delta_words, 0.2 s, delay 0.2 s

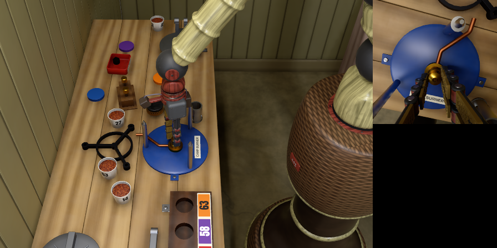R -31 974 850, 1 100 0, -28 0 96, 24. Camera 1030, 0 73 68, 100 0 0

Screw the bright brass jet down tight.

R down 1 cw 1 open 17
